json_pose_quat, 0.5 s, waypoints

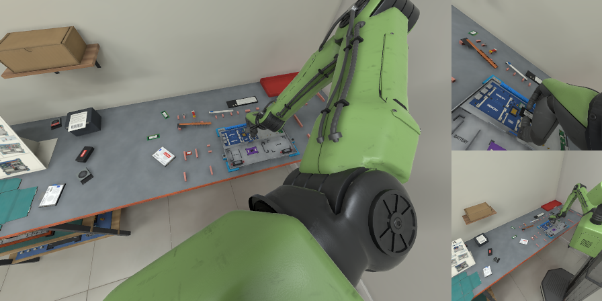R 435 -375 85, 3 -1 -100, 95 -31 3, 8, tips 18 29 106, 18 61 108, 7 44 70, -10 41 62. Base. Camera 108 -36 664, 44 -27 -86, -53 -85 0
{"arm": {"position": [0.435, -0.375, 0.085], "rotation": [0.014, 0.808, 0.589, 0.006], "gripper": 0.008, "thumb": [0.018, 0.029, 0.106], "index": [0.018, 0.061, 0.108], "middle": [0.007, 0.044, 0.070], "ring": [-0.010, 0.041, 0.062]}, "base": [0.000, 0.000, 0.000]}

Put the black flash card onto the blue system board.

{"arm": {"position": [0.433, -0.376, 0.085], "rotation": [0.012, 0.811, 0.585, 0.010], "gripper": 0.007, "thumb": [0.017, 0.030, 0.106], "index": [0.018, 0.060, 0.107], "middle": [0.007, 0.044, 0.069]}, "base": [0.000, 0.000, 0.020]}
